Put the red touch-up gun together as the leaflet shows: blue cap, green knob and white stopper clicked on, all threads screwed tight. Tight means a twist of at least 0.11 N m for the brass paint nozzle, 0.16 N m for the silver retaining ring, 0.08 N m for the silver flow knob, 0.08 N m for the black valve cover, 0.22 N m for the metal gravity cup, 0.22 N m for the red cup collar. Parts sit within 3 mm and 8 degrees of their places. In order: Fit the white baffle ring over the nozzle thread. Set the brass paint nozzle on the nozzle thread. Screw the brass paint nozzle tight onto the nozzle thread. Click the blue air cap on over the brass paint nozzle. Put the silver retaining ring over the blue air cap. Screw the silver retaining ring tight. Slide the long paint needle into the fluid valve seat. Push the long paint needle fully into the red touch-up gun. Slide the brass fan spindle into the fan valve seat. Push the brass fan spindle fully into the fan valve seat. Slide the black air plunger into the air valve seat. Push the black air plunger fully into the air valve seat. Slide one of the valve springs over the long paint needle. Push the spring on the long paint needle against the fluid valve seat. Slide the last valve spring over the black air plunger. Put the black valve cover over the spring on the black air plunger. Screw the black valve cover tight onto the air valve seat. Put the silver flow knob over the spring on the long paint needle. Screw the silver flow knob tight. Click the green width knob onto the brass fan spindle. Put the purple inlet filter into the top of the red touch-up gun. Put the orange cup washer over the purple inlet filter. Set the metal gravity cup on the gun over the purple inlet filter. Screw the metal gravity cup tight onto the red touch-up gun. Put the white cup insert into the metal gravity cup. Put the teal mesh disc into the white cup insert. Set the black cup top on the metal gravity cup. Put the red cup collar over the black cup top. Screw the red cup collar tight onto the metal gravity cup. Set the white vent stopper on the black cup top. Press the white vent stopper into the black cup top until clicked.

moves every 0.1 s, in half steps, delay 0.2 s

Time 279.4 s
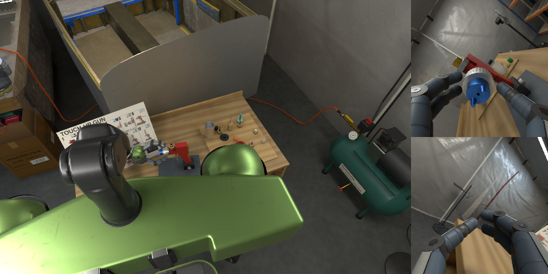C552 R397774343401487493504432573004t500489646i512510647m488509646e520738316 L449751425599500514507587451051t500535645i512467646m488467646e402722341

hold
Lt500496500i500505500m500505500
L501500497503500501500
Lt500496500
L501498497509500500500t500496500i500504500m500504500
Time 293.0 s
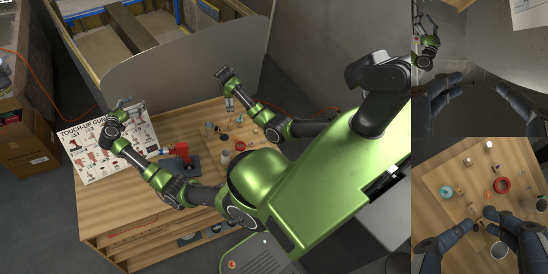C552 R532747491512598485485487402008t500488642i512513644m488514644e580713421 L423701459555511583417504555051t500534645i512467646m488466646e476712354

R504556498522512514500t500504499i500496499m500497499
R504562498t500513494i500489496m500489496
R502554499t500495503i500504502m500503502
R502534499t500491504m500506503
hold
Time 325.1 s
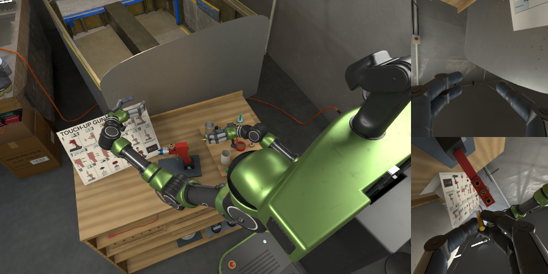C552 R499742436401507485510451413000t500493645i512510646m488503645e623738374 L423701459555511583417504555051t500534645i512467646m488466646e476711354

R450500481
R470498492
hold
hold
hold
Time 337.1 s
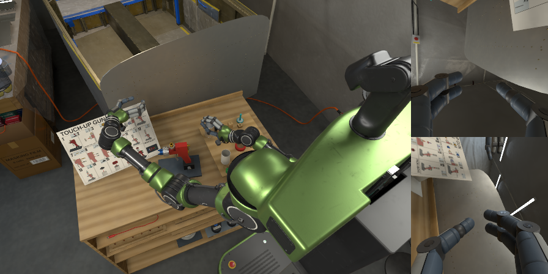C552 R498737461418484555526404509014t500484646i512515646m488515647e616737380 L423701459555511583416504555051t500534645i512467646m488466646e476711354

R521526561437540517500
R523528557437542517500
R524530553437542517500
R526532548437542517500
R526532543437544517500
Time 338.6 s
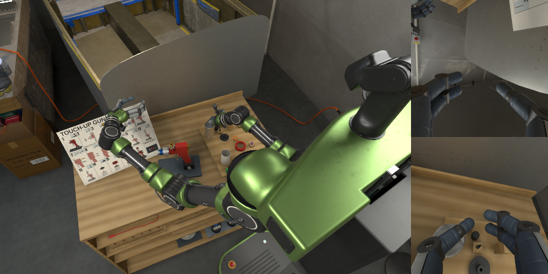C552 R513758487485567573589477540014t500484646i512515646m488515647e600732396 L423701459555511583416504555051t500534645i512467646m488466646e476711354

R520510495447554513500
R517506494449556514500
R514504492449556514500
R511500491451558513500
R507498492452558515500
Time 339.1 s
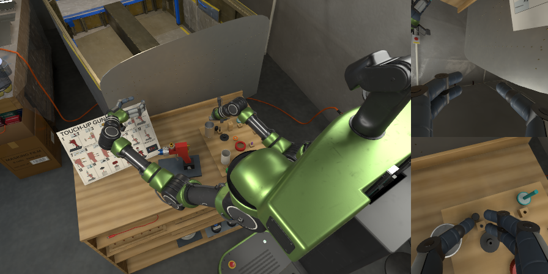C552 R517761486500589545600496507014t500484646i512515646m488515647e595729403 L423701459555511583416504555051t500534645i512467646m488466646e476711354

R504496494454558514500
R503502497456558513500
R499508498459554512500
R500534500469540509500
R500556500481526506500
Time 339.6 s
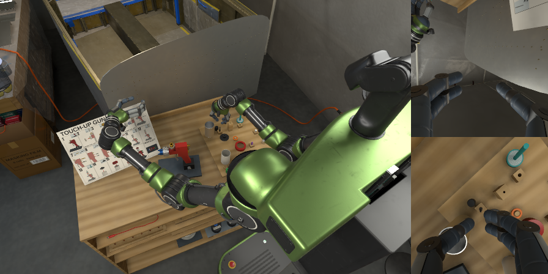C552 R518761484503599511594501466014t500484646i512515646m488515647e591724410 L423701459555511583416504555051t500534645i512467646m488466646e476711354

R502566499
R502556499
R502534499
R502516499
hold
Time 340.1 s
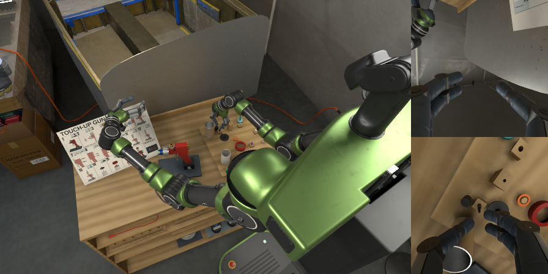C552 R518772484500600499588499452014t500484646i512515646m488515647e591724411 L423701459555511583416504555051t500534645i512467646m488466646e476711354

hold
hold
R504504498
R505512498501500502500
R505520498
R506524499
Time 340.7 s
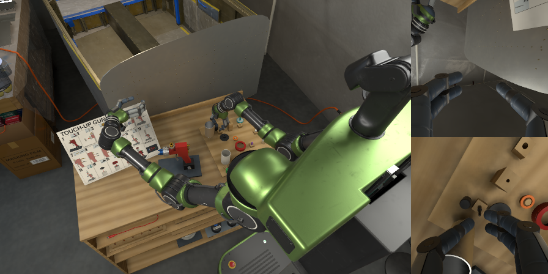C552 R518774484500600500588500452014t500484646i512515646m488515647e591724411 L423701459555511583416504555051t500534645i512467646m488466646e476711354

R504526500
R504526500
R504524498
R504520498
R502514499
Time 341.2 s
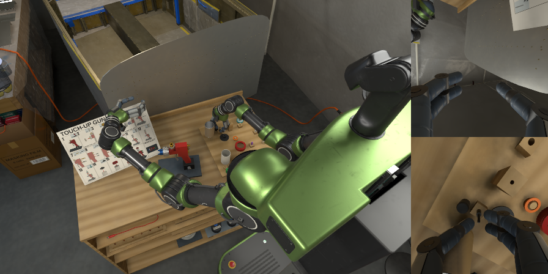C552 R518779484500600500588500452014t500484646i512515646m488515647e592725410 L423701459555511583416504555051t500534645i512467646m488466646e476711354

R502510499
hold
hold
hold
Rt500505500i500496500m500495500
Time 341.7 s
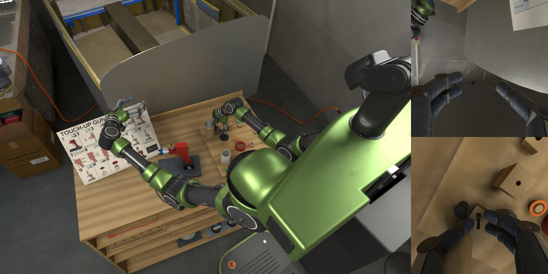C552 R518782484500600500588500452014t500484646i512515646m488515647e592725410 L423701459555511583416504555051t500534645i512467646m488466646e476711354

Rm500494500
Rt500506500i500496500m500494500
Rt500506500i500495500m500494500
Rt500505500m500494500
Rt500503500i500498500
Rt500503498i500498498m500498498
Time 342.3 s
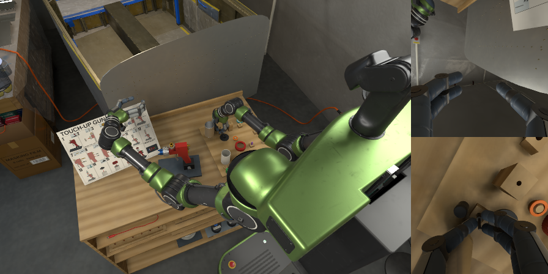C552 R518782484500600500588500452002t500490646i512511647m488508647e592725410 L423701459555511583416504555051t500534645i512467646m488466646e476711354

R504500498t500506496i500495497m500497497
Rt500507496i500494497m500497497
Ri500493498m500497499
hold
Rt500505498
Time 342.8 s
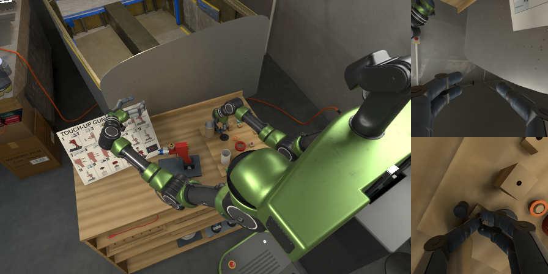C552 R518782484500600500588500452000t500492645i512510646m488503645e592725410 L423701459555511583416504555051t500534645i512467646m488466646e476711354

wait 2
R504476498
R504454498
R505434498501496502500
R510432493501490502500
R518438487499476503500
R529448481499460503500
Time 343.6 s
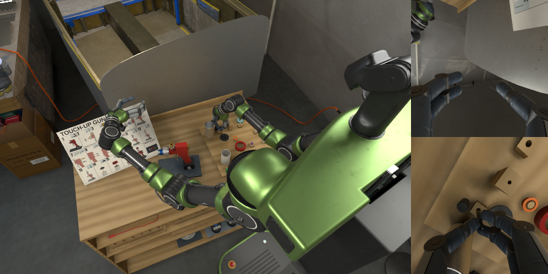C552 R519774483499600500589501454000t500492645i512510647m488503645e592725410 L423701459555511583417504555051t500534645i512467646m488466646e476711354

R534456478502446505500
R537460475508436507500
R532466475513430510500
R526468475516426512500i500492497
R518474477522428514500
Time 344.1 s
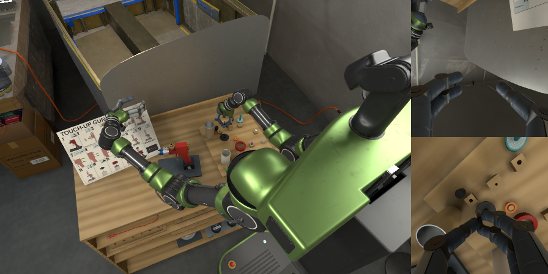C552 R525764479495600503599505489000t500492645i512510647m488503645e597727408 L423701459555511583417504555051t500534645i512467646m488466646e476711354

R511476480525428517500
R504478479529430520500
R499480478529432522500
R492480477533434525500
R488482477534436527500
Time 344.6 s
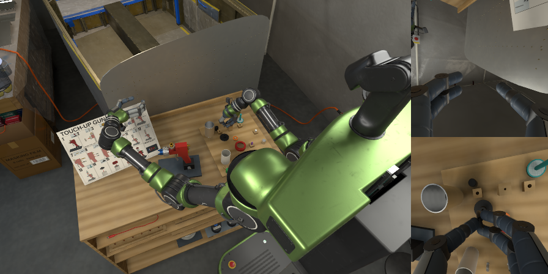C552 R526759475478596515590514541000t500492645i512510647m488503645e602730405 L423701459555511583417504555051t500534645i512467646m488466646e476711354

R483480477537438529500
R480482474538440531500
R475482469539442533500
R472482467540442535500
R470482463540444537500
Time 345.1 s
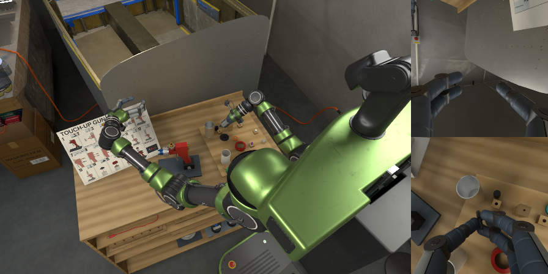C552 R521755470450584523559513579000t500492645i512510647m488503645e606732401 L423701459555511583417504555051t500534645i512467646m488466646e476711354

R469480459541446538500
R469482455542450540500
R468484453543450542500
R468488448546452543500
R469492446546454543500
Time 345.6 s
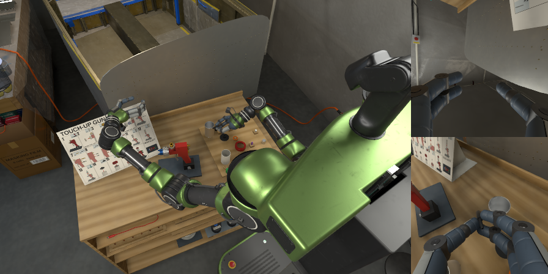C552 R514751462422559520523497597000t500492645i512510647m488503645e609734396 L423701459555511583417504555051t500534645i512467646m488466646e476711354

R469496441546456545500
R470500437547458547500
R471510430547458547500
R471520425549460546500
R468534422550462543500
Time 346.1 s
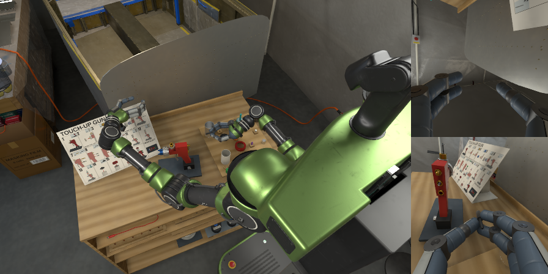C552 R506750449404526506497467595000t500492645i512510647m488503645e611735392 L423701459555511583416504555051t500534645i512467646m488466646e476711354

R463544422548466540500
R452544432539474529500
R443534447529482520500
R441520465t500504499i500491496
R448508482508496503500
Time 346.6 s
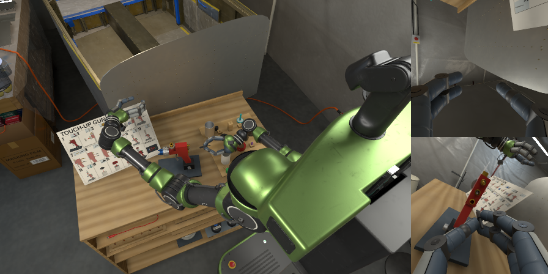C552 R497758434401501488490439578000t500492645i512510647m488503645e608735391 L423701459555511583416504555051t500534645i512467646m488466646e476711354

R467502491
hold
R499498498
hold
hold
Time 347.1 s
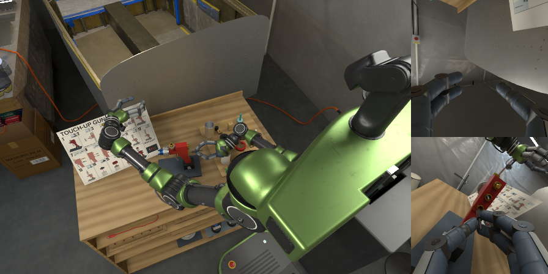C552 R490759432401500486489436576000t500492645i512509646m488502645e605734393 L423701459555511583416504555051t500534645i512467646m488466646e476711354

hold
R502498499501502502500
R499498498501506502500
R497498499499508503500
R497498497499510503500
R495498498499510503500
R494498496
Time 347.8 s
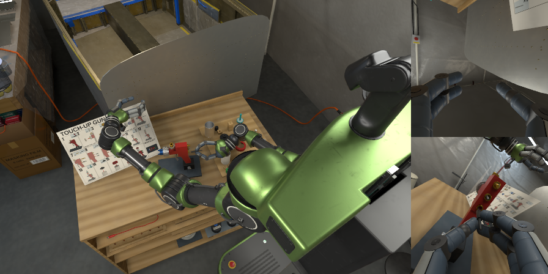C552 R489759432400499490493436576000t500492645i512509646m488502645e605734391 L423701459555511583416504555051t500534645i512467646m488466646e476711354

R493498499
hold
R497500499
R499500498
R498498496
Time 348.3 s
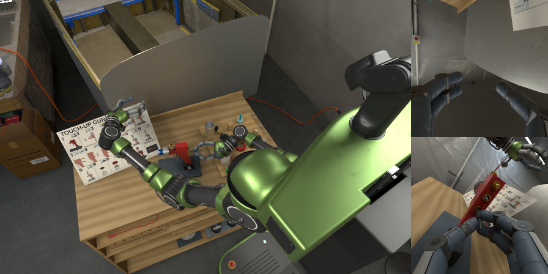C552 R488759432400499493496436577000t500492645i512509646m488502645e605735391 L423701459555511583416504555051t500534645i512467646m488466646e476711354

R497498499
R497498499
R497498499
R495498498
R492498497
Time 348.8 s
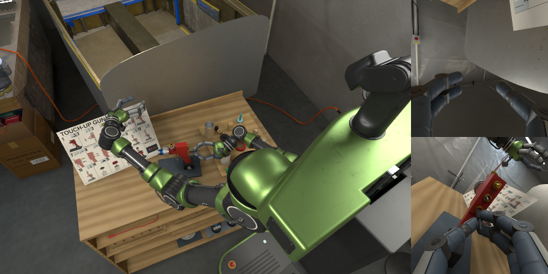C552 R487759431400499493496436577000t500492645i512509646m488502645e605734391 L423701459555511583416504555051t500534645i512467646m488466646e476711354

R489498496
R502498499
hold
hold
Rt500506497i500493497
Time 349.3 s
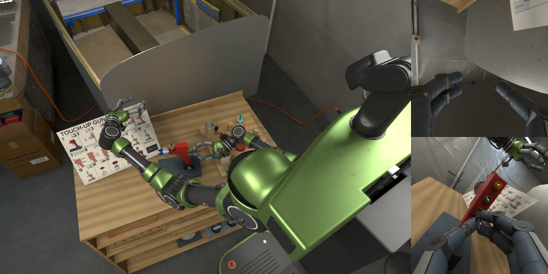C552 R486759431400499493496436577000t500492645i512509646m488502645e605734391 L423701459555511583416504555051t500534645i512467646m488466646e476711354

hold
hold
R508498499
R511498500t500504499i500494498
R515498500t500502500i500496499m500501501
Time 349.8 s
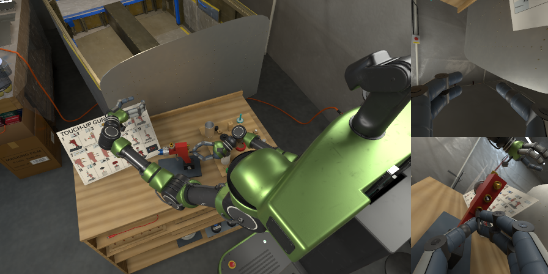C552 R486759431400499493496436577000t500492645i512509646m488502645e605734391 L423701459555511583416504555051t500534645i512467646m488466646e476711354

R513498501i500497500m500502501
R511498500i500497499
hold
hold
hold
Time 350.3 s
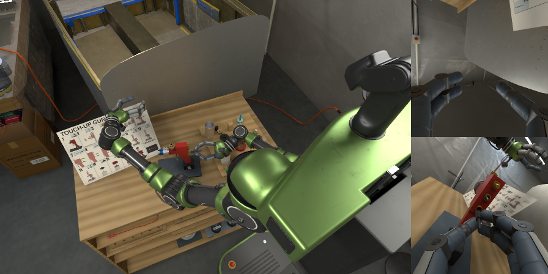C552 R488759431400499493495436577000t500492646i512509646m488504646e606735391 L423701459555511583416504555051t500534645i512467646m488466646e476711354

R503498501501500502500
R503498501500498504500
R503496501501498506500
R500496500
hold
R497498499
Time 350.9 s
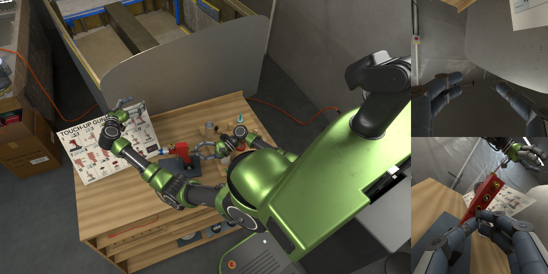C552 R488759432400496492496436577000t500492646i512509646m488504646e606734391 L423701459555511583416504555051t500534645i512467646m488466646e476711354

R499498498500498500500
R499498498
R499498498
R497498499
R497498499
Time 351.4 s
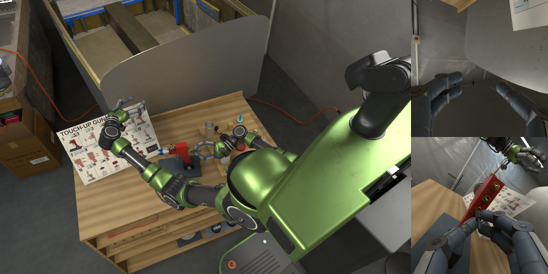C552 R487759432400496491496436577000t500492646i512509646m488504646e605734392 L423701459555511583416504555051t500534645i512467646m488466646e476711354

R497498499
R497498499
R495498498
R492498497
R489498496
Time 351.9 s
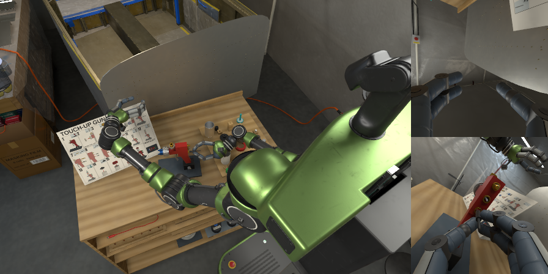C552 R486759432400496491496436577000t500492646i512509646m488504646e604734392 L423701459555511583416504555051t500534645i512467646m488466646e476711354

R489500496
R489500496
R490498498
hold
hold
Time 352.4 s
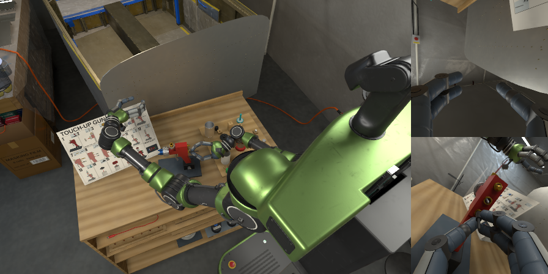C552 R484759431400496491496436577000t500492646i512509646m488504646e602733393 L423701459555511583416504555051t500534645i512467646m488466646e476711354

R502498499
hold
hold
Rt500502499i500498499
Rt500499500i500499500
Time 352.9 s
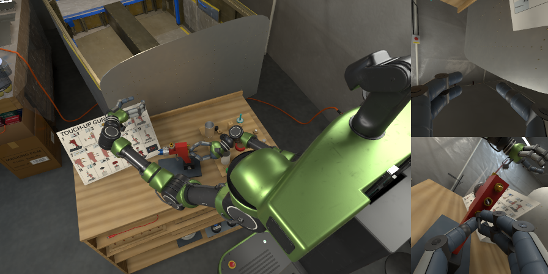C552 R483759431400496491496436577000t500492646i512510646m488504646e602733393 L423701459555511583416504555051t500534645i512467646m488466646e476711354

Rt500498500i500502500m500502500
Rt500497500i500503500m500503500
Rt500496500i500504500m500505500
Rt500492500i500508500m500510500
Ri500505500m500510501
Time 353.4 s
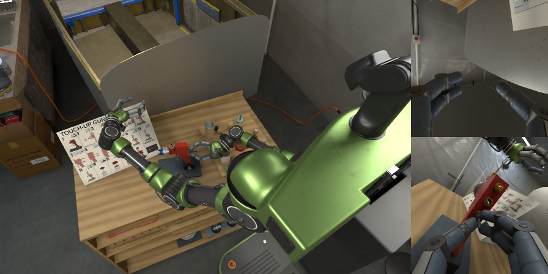C552 R483759431400496491496436577002t500489646i512512646m488506646e602733393 L423701459555511583416504555051t500534645i512467646m488466646e476711354

Ri500503500
hold
hold
hold
hold
R509498500
